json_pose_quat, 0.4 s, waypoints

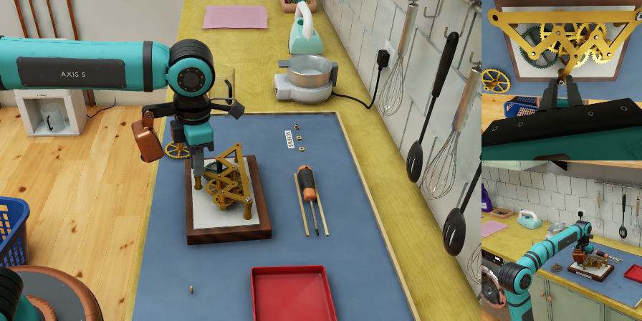R 594 43 103, 0 0 -100, 29 -96 0, 18. Camera 654 -714 694, 3 79 -61, 100 -4 1
{"arm": {"position": [0.594, 0.043, 0.103], "rotation": [0.002, -0.989, -0.148, -0.001], "gripper": 0.018}}

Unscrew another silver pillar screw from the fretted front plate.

{"arm": {"position": [0.594, 0.042, 0.104], "rotation": [0.002, -0.988, -0.158, 0.000], "gripper": 0.007}}
